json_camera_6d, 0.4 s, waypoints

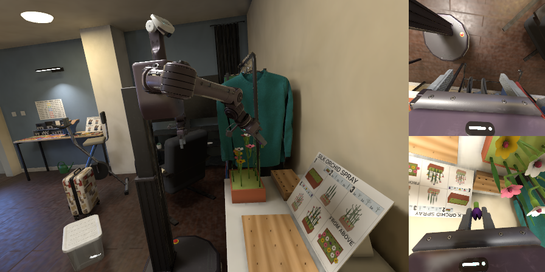R 265 27 912, 67 67 33, -26 -20 94, 22. L -160 66 1503, 10 97 24, 4 -24 97, 110. Base. Camera 614, -10 -97 -24
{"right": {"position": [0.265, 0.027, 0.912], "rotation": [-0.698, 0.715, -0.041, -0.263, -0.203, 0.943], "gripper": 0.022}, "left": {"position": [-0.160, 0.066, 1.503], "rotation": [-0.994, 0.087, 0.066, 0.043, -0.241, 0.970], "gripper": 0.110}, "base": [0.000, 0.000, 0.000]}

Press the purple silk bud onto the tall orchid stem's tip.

{"right": {"position": [0.246, -0.079, 1.004], "rotation": [-0.653, 0.734, -0.188, -0.442, -0.168, 0.881], "gripper": 0.000}, "left": {"position": [-0.160, 0.066, 1.504], "rotation": [-0.994, 0.088, 0.066, 0.043, -0.241, 0.970], "gripper": 0.110}, "base": [0.000, 0.000, 0.000]}
